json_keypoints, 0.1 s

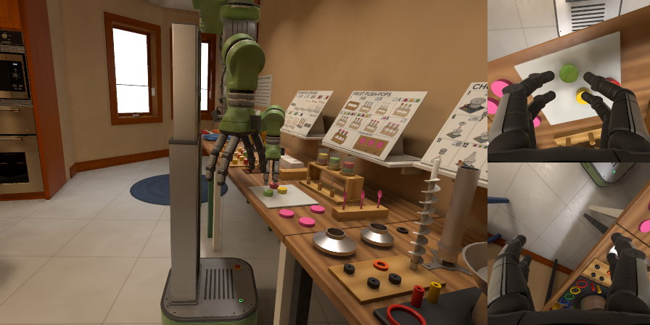R 66 -603 238, 0 0 -100, 71 70 0, 126, tips 18 -74 147, 18 74 147, -18 74 147, -18 -74 147. L 234 -154 80, 0 0 -100, 11 99 1, 44, tips 18 30 146, 18 -30 146, -18 -30 146, -18 30 146. Base. Camera 18 -1222 415, 9 97 -24, 100 -8 5
{"right": {"points": [66.1, -603.3, 357.6, 14.3, -654.3, 237.4, 118.5, -551.9, 237.8], "thumb": [18.5, -73.8, 146.7], "index": [18.4, 73.7, 146.7], "middle": [-18.4, 73.7, 146.7], "ring": [-18.4, -73.7, 146.7]}, "left": {"points": [233.4, -155.0, 199.8, 237.1, -122.8, 80.0, 230.3, -186.1, 79.7], "thumb": [18.0, 29.8, 146.4], "index": [18.4, -29.8, 146.1], "middle": [-18.4, -29.8, 146.0], "ring": [-18.4, 29.8, 146.4]}, "base": [0.0, 0.0, 0.000]}

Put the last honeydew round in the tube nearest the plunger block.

{"right": {"points": [66.5, -603.3, 357.5, 14.6, -654.4, 237.4, 118.8, -552.0, 237.7], "index": [18.4, 73.6, 146.7], "middle": [-18.4, 73.6, 146.7]}, "left": {"points": [231.7, -154.4, 191.2, 235.1, -122.8, 71.3, 228.3, -186.0, 71.2], "thumb": [18.0, 29.9, 146.4], "index": [18.4, -30.0, 146.1], "middle": [-18.4, -30.0, 146.0], "ring": [-18.4, 30.0, 146.4]}, "base": [-0.1, -0.1, 0.000]}
